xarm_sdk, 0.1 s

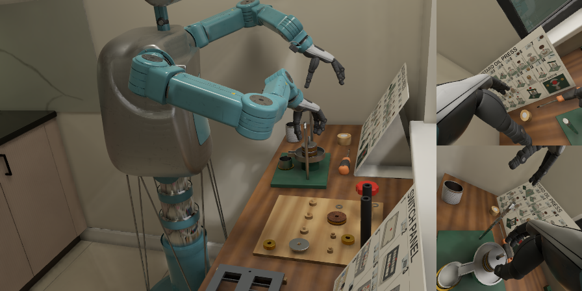R 472 13 142, 0 0 -100, 85 52 1, 53, tips 15 13 124, 24 81 125, 6 81 125. L 543 166 262, 0 0 -100, -100 -8 0, 96, tips 15 12 123, 24 -105 124, 6 -106 125. Base. Camera 380 -1303 680, -14 91 -39, 99 10 -12
right.set_servo_cartesian([471.9, 13.2, 142.3, 179.7, -0.1, 121.4])
right.set_gripper_position(470)
right.move_thumb(14.8, 12.8, 124.3)
right.move_index(24.0, 80.6, 125.4)
right.move_middle(6.4, 81.3, 125.2)
left.set_servo_cartesian([543.0, 165.5, 262.4, -179.9, -0.1, -85.5])
left.set_gripper_position(850)
left.move_thumb(15.2, 12.0, 123.1)
left.move_index(23.9, -105.4, 124.4)
left.move_middle(6.0, -106.2, 125.3)
base.move(0.0, 0.0, 0.0)

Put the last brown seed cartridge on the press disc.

right.set_servo_cartesian([480.6, 6.4, 158.2, 179.8, -0.1, 122.1])
right.set_gripper_position(526)
right.move_thumb(14.8, 9.7, 124.3)
right.move_index(24.0, 83.2, 125.4)
right.move_middle(6.3, 84.0, 125.2)
left.set_servo_cartesian([543.0, 165.6, 262.3, -179.9, -0.1, -85.5])
base.move(-0.2, -0.2, 0.0)
